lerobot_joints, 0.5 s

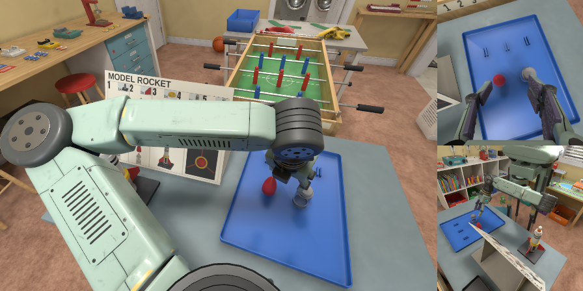R joints -56 103 66 145 86 80 -61, 552 -150 143, 37 -24 -90, -55 -84 -1, 68. Torso joints 557. Base. Head 3 45. Camera 237 5 549, 70 4 -71, 6 -100 0
{"j1.pos": -55.7, "j2.pos": 103.0, "j3.pos": 65.5, "j4.pos": 145.3, "j5.pos": 85.7, "j6.pos": 79.7, "j7.pos": -61.4, "grip.pos": 57, "t1.pos": 557.1, "forward.pos": 0.0, "left.pos": 0.0, "turn_left.pos": 0.0, "pan.pos": 3.3, "tilt.pos": 45.1}

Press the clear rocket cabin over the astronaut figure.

{"j1.pos": -49.6, "j2.pos": 102.1, "j3.pos": 72.9, "j4.pos": 146.8, "j5.pos": 91.1, "j6.pos": 73.7, "j7.pos": -56.8, "grip.pos": 57, "t1.pos": 557.4, "forward.pos": 0.0, "left.pos": 0.0, "turn_left.pos": 0.0, "pan.pos": 3.2, "tilt.pos": 45.0}
